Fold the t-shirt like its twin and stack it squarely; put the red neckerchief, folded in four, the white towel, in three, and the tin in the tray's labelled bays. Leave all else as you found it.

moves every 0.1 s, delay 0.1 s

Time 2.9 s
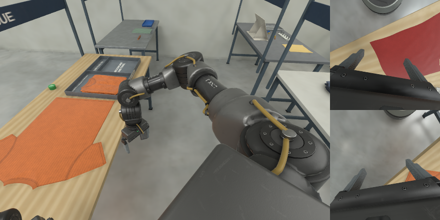C542 R469664366500600500433500425110e527569371 L399678273500600500433500425110e443645216 E452542

L500500500 B500500419
B500500419
B500500419
B500500419
B500500421
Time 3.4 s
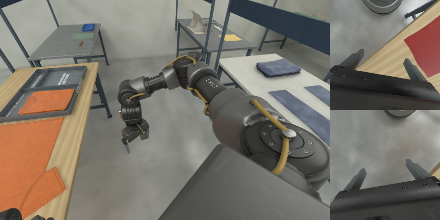C542 R469664366500600500433500425110e523569372 L399678273500600500433500425110e443645214 E452542

B500500424
B500500426
B500500431
B500500436
B500500441
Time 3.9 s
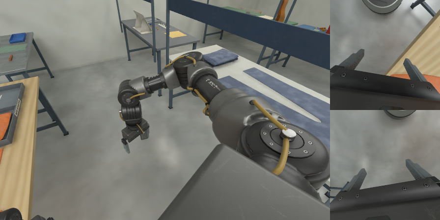C542 R469664366500600500433500425110e527569372 L399678273500600500433500425110e442645215 E452542

B500500447
R499499499 B500500454
L499500499 B500500461
B500500469
B500500478
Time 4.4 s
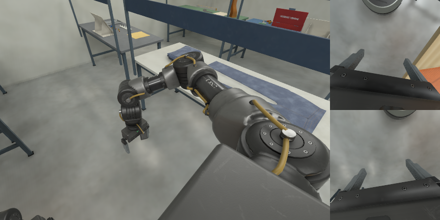C542 R469664366500600500433500425110e523569372 L398678273500600500433500425110e442645214 E452542

L499500499 B500500485
R498500499 L499500498
B502500499
B507500501
B514500500
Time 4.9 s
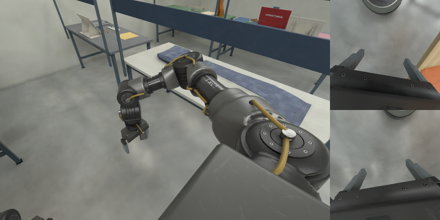C542 R468664366500600500433500425110e521569373 L398678273500600500433500425110e442645215 E452542

R499501502 B519500500
B524500501
B530500501
B536500500
B541500500
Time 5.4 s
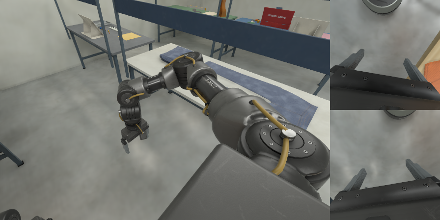C542 R468664366500600500433500425110e520569374 L398678273500600500433500425110e441645215 E452542

B545500500
B549500500
B554500500
B558500501
B561500501
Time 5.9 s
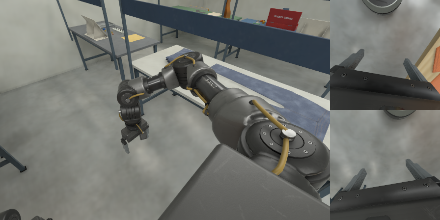C542 R468664366500600500433500425110e522569372 L398678273500600500433500425110e442645214 E452542

B564500500
B565500500
B568500500
B572500500
B570500500
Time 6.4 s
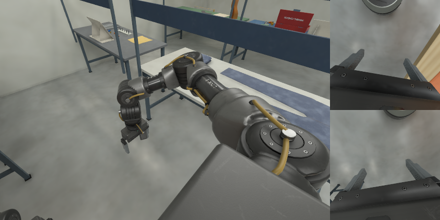C542 R468664366500600500433500425110e522569372 L398678273500600500433500425110e442645214 E452542

B572500501
B573500501
B573500501
B572500500
B570500500
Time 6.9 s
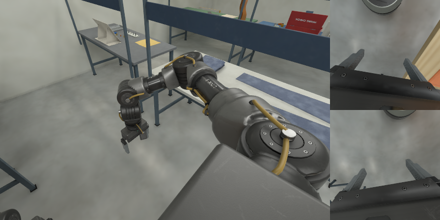C542 R468664366500600500433500425110e520569374 L398678273500600500433500425110e440645216 E452542

B571500500
B569500500
B566500500
B564500501
B560500501
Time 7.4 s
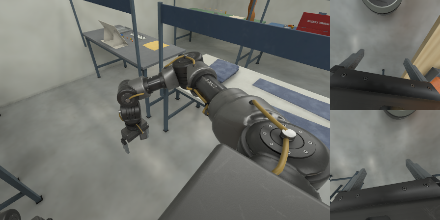C542 R468664366500600500433500425110e520569374 L399678273500600500433500425110e441645216 E452542

B556500500
B552500500
B549500500
B545500500
B539500500
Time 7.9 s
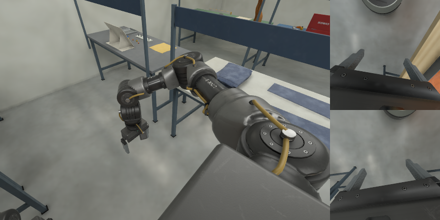C542 R468664366500600500433500425110e521569373 L398678273500600500433500425110e441645215 E452542

B535500501
B530500500
B523500500
B518500500
B512500500
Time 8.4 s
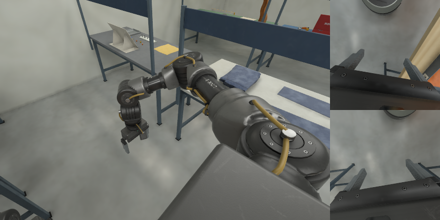C542 R469664366500600500433500425110e522569372 L399678273500600500433500425110e443645214 E452542

B507500500
hold
hold
hold
hold
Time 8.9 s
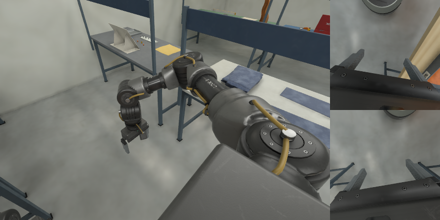C542 R468664366500600500433500425110e522569372 L398678273500600500433500425110e443645214 E452542

hold
E501500
E512500
E534501
E563502
